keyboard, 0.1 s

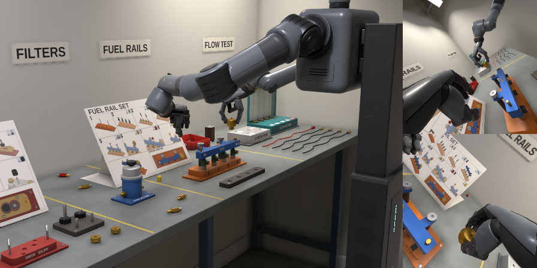R 125 374 1992, 0 100 1, -93 -1 37, 31, tips 16 23 123, 26 71 125, 6 70 124, -13 42 57. L -69 361 1746, 13 89 44, -26 46 -85, 33, tips 17 -22 123, 26 -71 125, 6 -71 125, -13 -40 67. Base. Camera 544, 0 21 98, 100 0 0

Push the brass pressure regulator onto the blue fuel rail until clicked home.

R> d3 s20 x15
